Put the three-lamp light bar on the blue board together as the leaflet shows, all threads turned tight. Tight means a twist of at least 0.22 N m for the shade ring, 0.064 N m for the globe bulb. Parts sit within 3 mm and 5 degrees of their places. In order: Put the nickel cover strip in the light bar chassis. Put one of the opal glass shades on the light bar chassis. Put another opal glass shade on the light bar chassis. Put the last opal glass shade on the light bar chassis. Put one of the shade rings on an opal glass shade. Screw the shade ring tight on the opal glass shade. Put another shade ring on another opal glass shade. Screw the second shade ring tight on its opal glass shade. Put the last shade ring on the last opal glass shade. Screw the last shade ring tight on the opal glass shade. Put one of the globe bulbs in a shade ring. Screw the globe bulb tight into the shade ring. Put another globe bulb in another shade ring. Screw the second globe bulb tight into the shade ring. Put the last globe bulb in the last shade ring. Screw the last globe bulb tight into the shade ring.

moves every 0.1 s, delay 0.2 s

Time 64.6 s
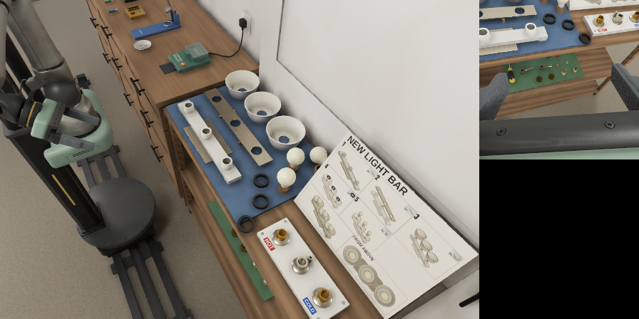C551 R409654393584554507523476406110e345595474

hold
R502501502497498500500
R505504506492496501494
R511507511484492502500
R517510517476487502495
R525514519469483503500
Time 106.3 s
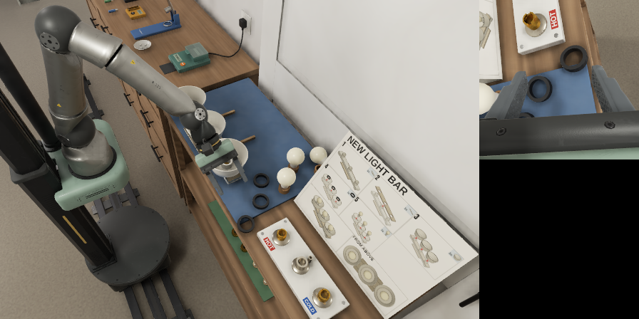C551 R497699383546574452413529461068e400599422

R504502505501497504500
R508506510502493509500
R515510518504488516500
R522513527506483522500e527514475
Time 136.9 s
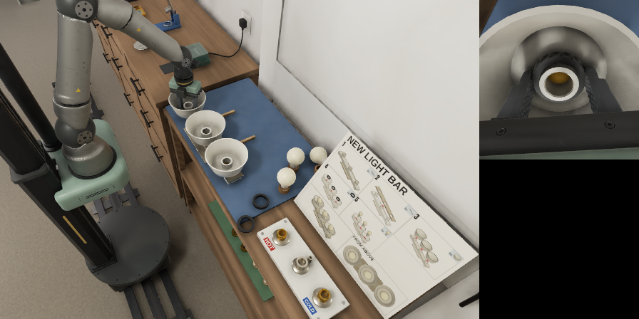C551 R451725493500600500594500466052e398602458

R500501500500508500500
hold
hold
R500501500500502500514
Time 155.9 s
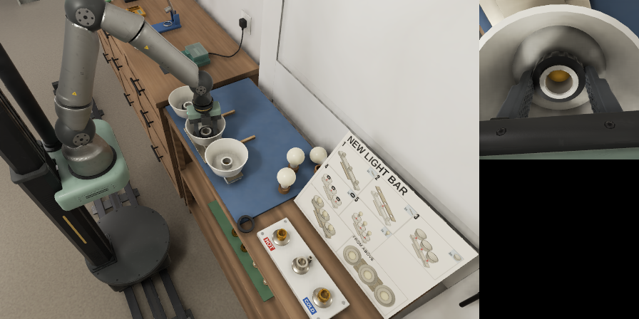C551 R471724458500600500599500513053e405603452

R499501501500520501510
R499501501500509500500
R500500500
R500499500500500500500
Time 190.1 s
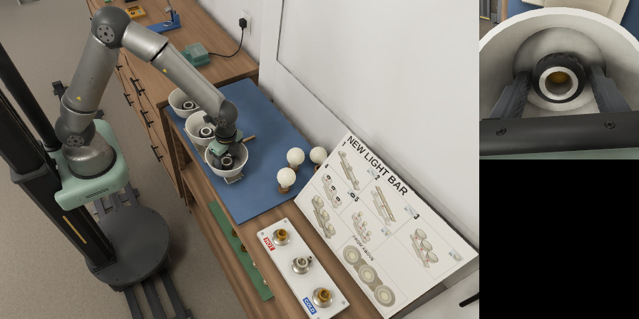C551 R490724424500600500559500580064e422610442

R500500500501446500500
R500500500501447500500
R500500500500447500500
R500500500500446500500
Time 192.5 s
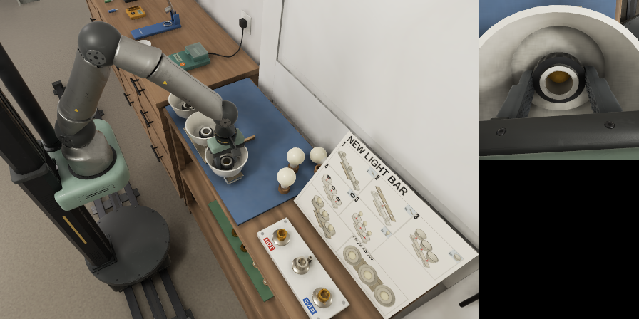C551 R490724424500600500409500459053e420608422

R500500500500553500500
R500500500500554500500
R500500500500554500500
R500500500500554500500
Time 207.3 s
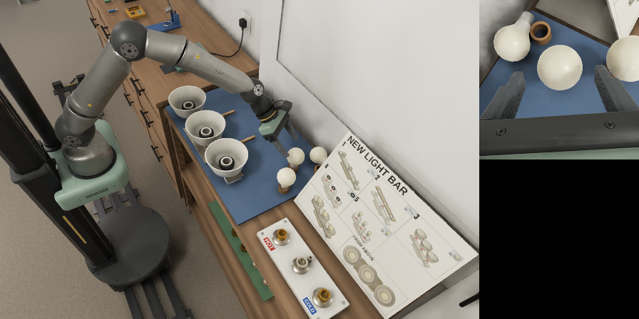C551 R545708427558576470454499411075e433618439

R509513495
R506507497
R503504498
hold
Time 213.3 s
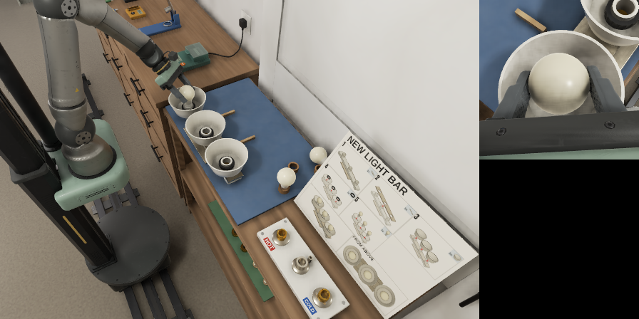C551 R454709492561576478466500406058e388598451

R500500500
hold
hold
hold
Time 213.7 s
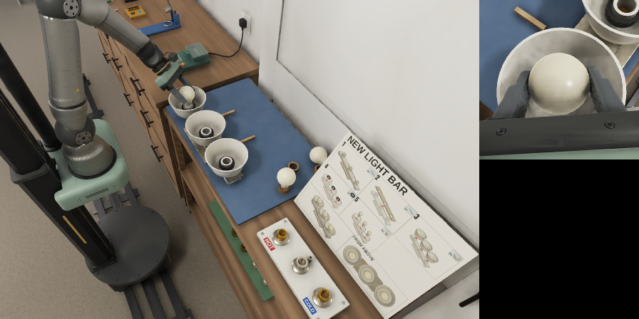C551 R453710493561576478466500406058e389598452

hold
hold
R500500499500500500511
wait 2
R500501500500498505500
R499501500500495511500
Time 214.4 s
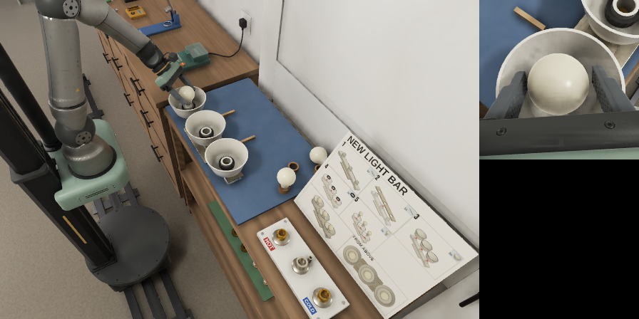C551 R453710492561576478466500406069e389598452

R498501500500492517500
R498501501501490523500
R498501502503488525500
R497501502504486524500
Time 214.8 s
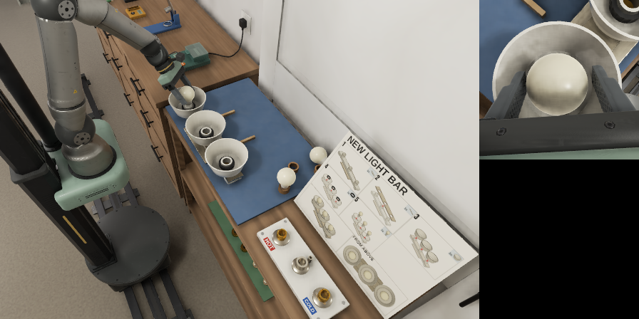C551 R453710492546587483476494403069e388597449

R496501502505485524500
R497501502506486524500
R498500502505489518500
R498500501503494510487
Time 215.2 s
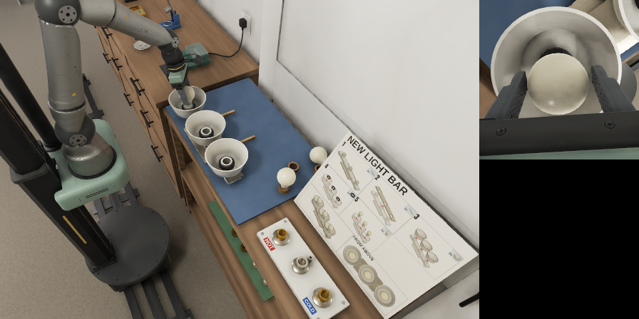C551 R452710493514599495498495400069e392598445

R498500501502497504500
hold
hold
R500501500500501501500
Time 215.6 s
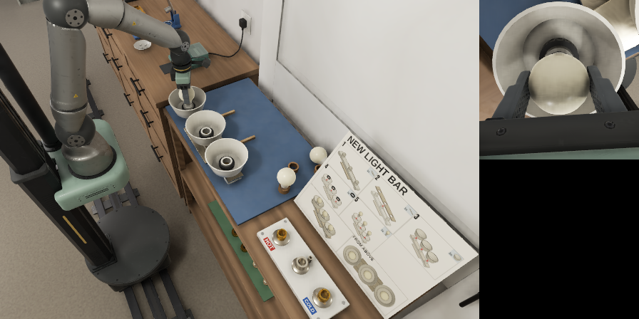C551 R451710494501600500507500400058e397599444

R500501500500510501500
R500501500500523500500
R500501500500536500500
R500501500500547500500
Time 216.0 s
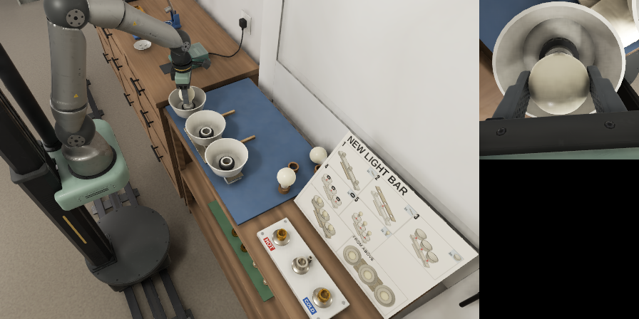C551 R451710494500600500496500400058e397599444

R500501500500552500500
R500501500500552500500
R500501500500552500500
R500501500500553500500
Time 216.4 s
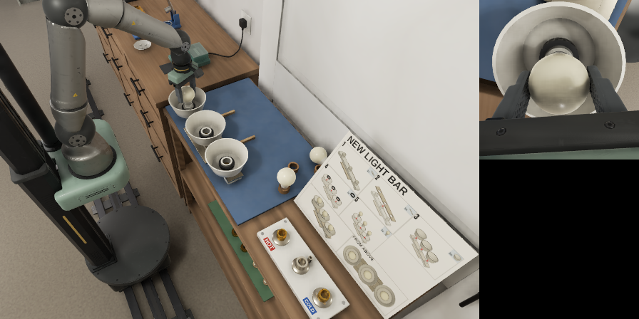C551 R451710494500600500431500427058e396599445

R500501500500553500500
R500501500500553500500
R500501500500553500500
R500501500500553500500
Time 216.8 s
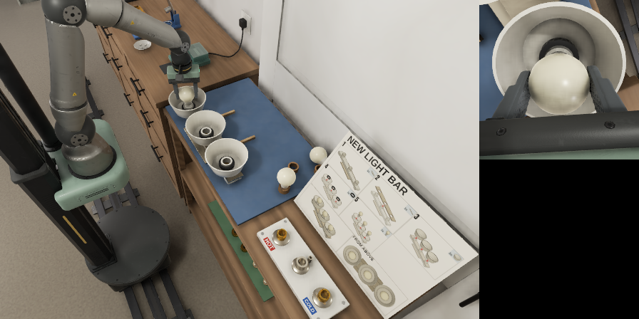C551 R451710494500600500400500500058e395599447

R500501500500552500500
R500501500500552500500
R500501500500553500500
R500501500500553500500
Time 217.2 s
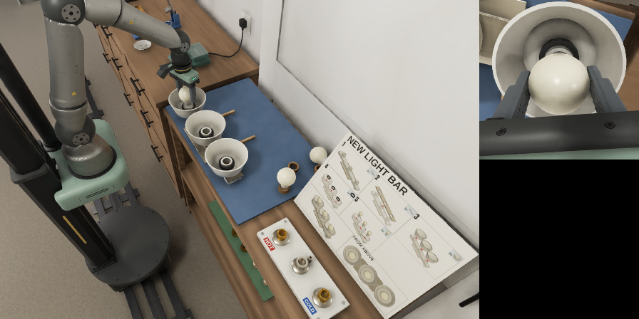C551 R451711494500600500431500573058e394598448

R500501500500553500500
R500501500500552500500
R500501500500552500500
R500501500500553500500
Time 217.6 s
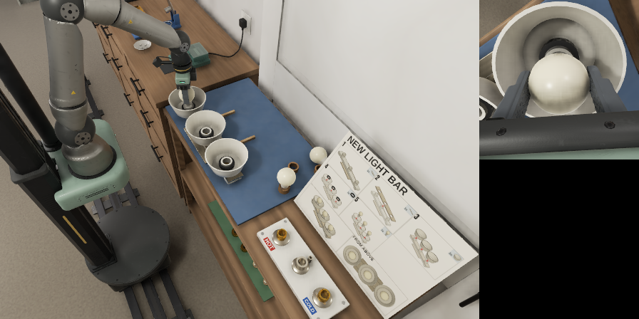C551 R451711494500600500506500600058e393599449

R500501500500553500500
R500501500500553500500
R500501500500553500500
R500501500500551500500
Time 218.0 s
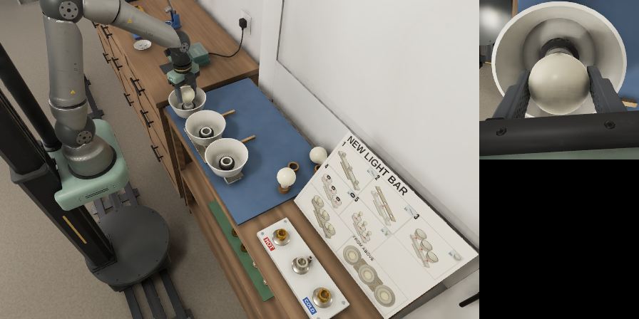C551 R451711494500600500577500564058e392599451

R500501500500538500500
R500501500500522500511
R500501500500511500500
R500500500500503500500
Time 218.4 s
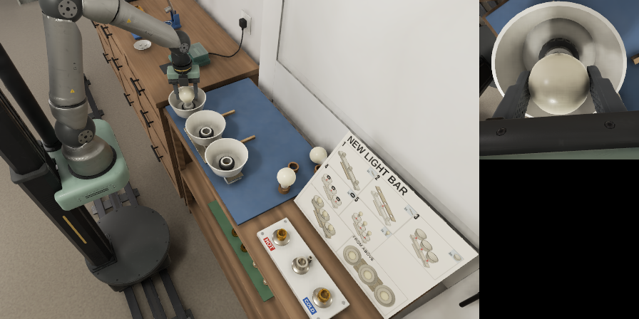C551 R451711494500600500600500504064e391599452

R500500500500490500500
R500500500500476500500
R500500500500463500500
R500500500500453500500
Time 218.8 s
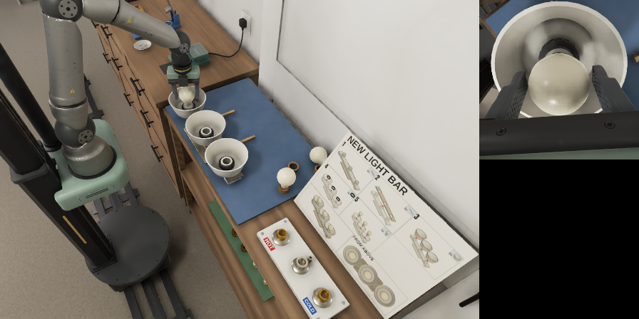C551 R451711493500600500600500509069e391599452

R500500500500448500500
R500500500500446500500
R500500500500446500500
R500500500500446501500
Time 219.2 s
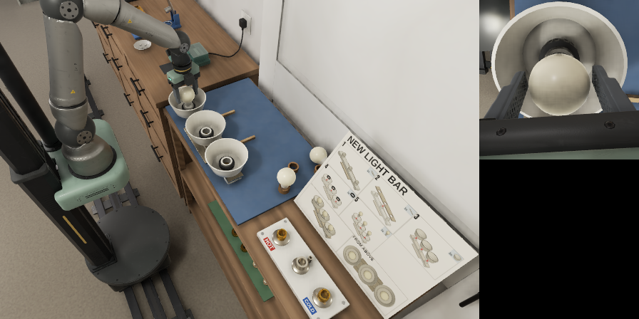C551 R451711493500600500568500573069e392599451

R500500500500447501500
R500500500500447500500
R500500500500446500500
R500500500500447500500
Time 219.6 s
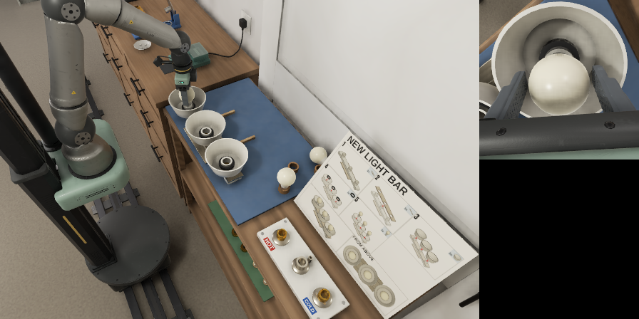C551 R451711494500600500492500600069e393599450

R500500500500447500500
R500500500500446500500
R500500500500446500500
R500500500500447500500
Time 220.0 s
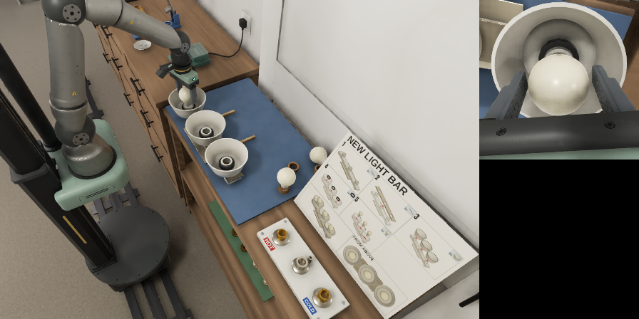C551 R451711494500600500421500562069e394599448

R500500500500447500500
R500500500500447500500
R500500500500447500500
R500500500500447500500
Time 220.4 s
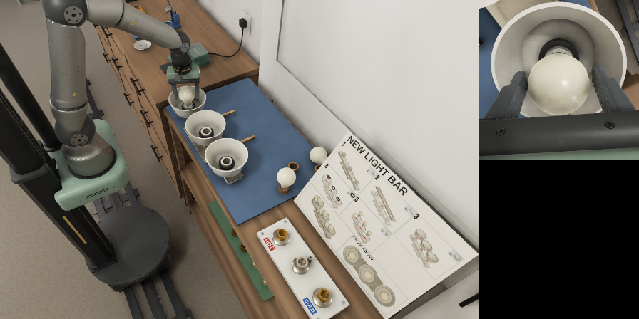C551 R451711494500600500401500484069e395599447

R500500500500460500500
R500500500500477500487
R500500500500490500500
R500500500500497500500
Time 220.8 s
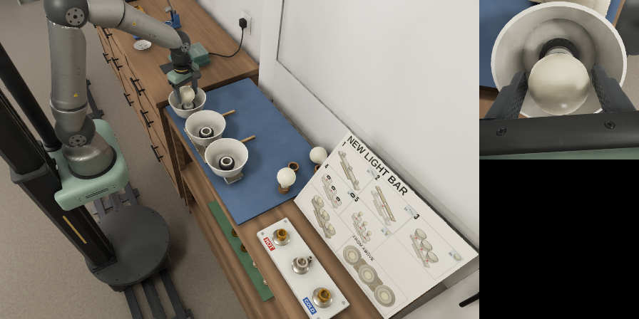C551 R451711494500600500433500426069e396599445

hold
hold
hold
R500500500500513500500
R500500500500527500500
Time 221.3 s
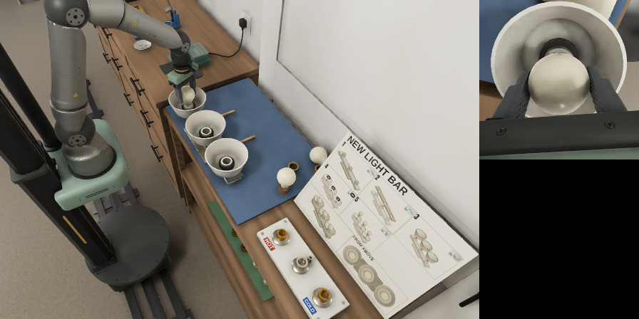C551 R451711494500600500437500422058e397599445

R500500500500540500500
R500500500500549500500
R500500499500552500500
R500500499500553500500
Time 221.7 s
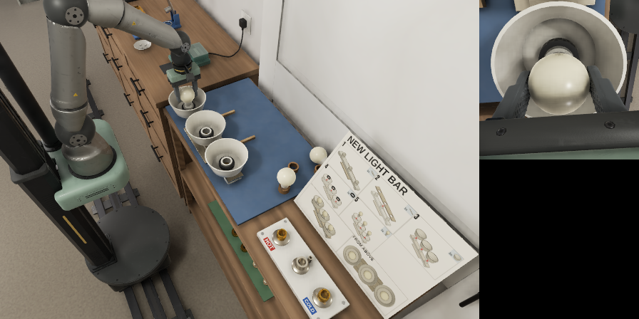C551 R451711494500600500409500460058e396599446

R500500499500554500500
R500500499500554500500
R500500500500553500500
R500500500500553500500
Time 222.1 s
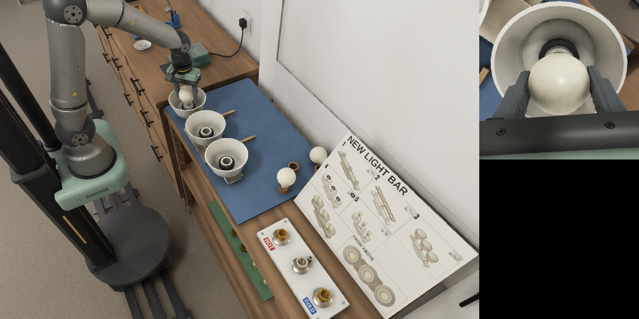C551 R451711494500600500408500539058e395599447

R500500500500554500500
R500500499500554500500
R500500500500554500500
R500500500500553500500
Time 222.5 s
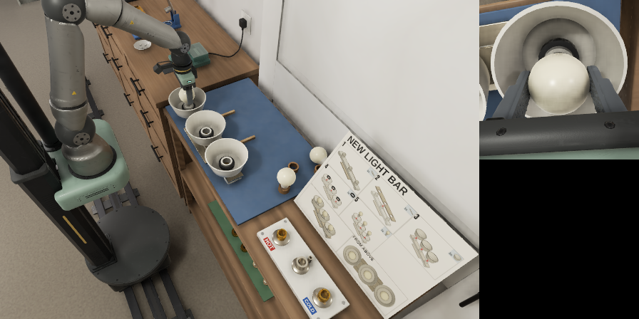C551 R451711494500600500467500594058e394599449

R499500500500553500500
R499500500500554500500
R500500500500553500500
R500500500500553500500
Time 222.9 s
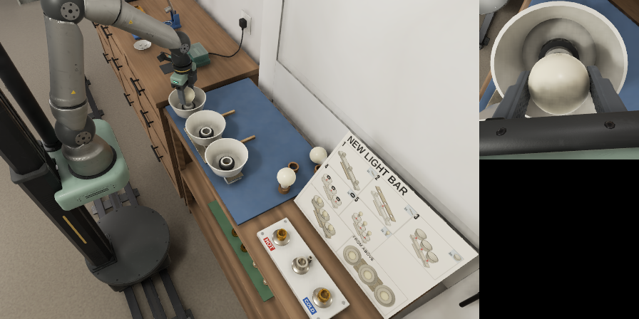C551 R451711493500600500547500588058e393599450

R500500500500554500500
R500500500500551500500
R500500500500536500500
R500500500500520500511
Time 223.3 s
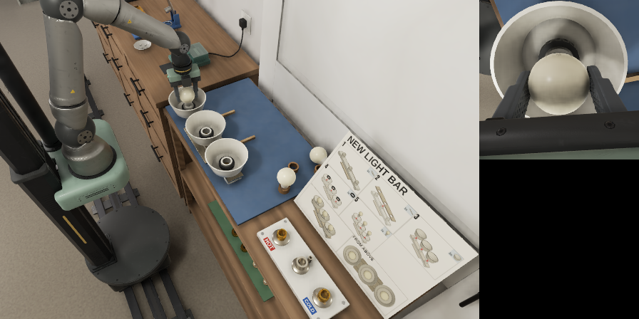C551 R451712493500600500597500526058e392599452

R500500500500509500500
hold
hold
R500500500500498500500
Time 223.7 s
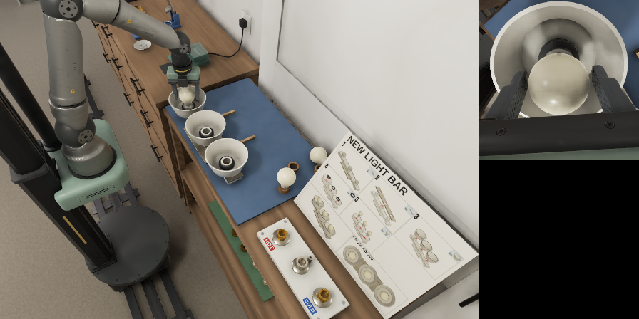C551 R451712493500600500600500498069e391599452

R500500500500488500500
R500500500500476500500
R500500500500463500500
R500500500500454500500
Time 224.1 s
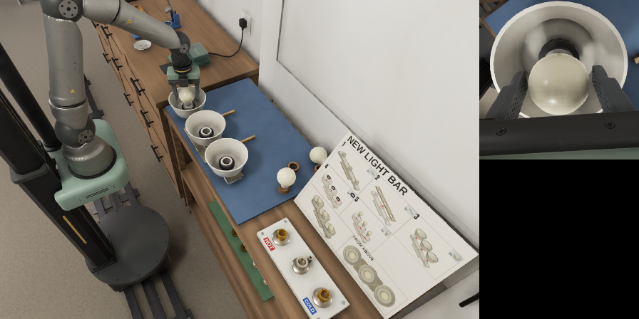C551 R451712493500600500599500511069e391599452

R500500500500450500500
R500500500500450500500
R500500500500450500500
R500500500500450500500
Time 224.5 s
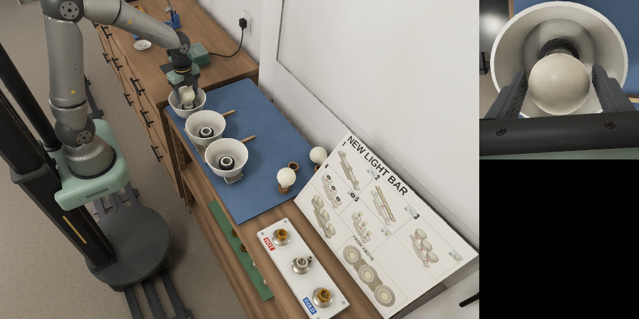C551 R451712493501600500569499573069e392599451

R500500500500450500500
R500500500499449500500
R500500500499449500500
R500500500500450501500
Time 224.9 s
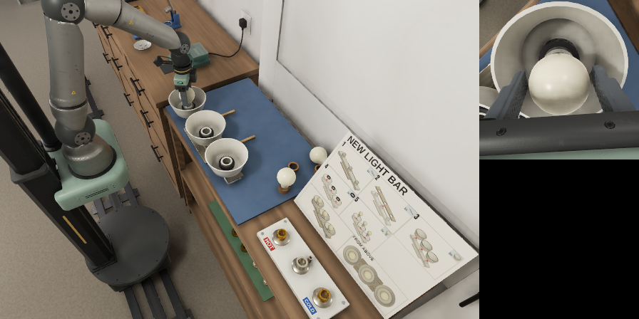C551 R451712493501600500498500600069e393599449

R500500500500450501500
R500500500500450500500
R500500500500450500500
R500500500500450500500
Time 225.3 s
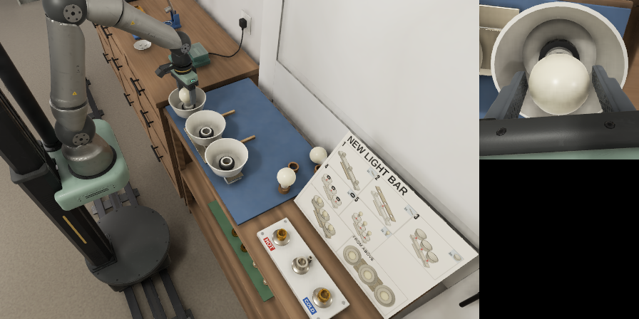C551 R451712494500600500428500570069e395599448

R500500500500450500500
R500500500500450500500
R500500500500450500500
R500500500500449500500
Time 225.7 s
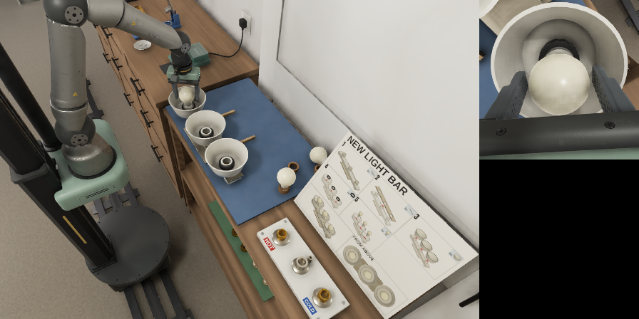C551 R451712493500600500400500500069e396599447

R500500500500450500500
R500500500500453500500
R500500500500466500500
R500500500500481500500
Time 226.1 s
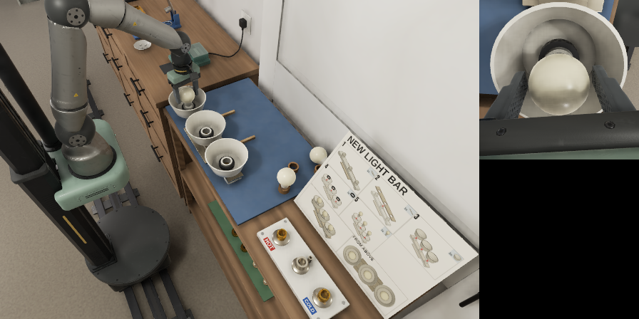C551 R451712494500600500428500430069e397599446

R500500500500492500500
hold
hold
R500500500501500500487
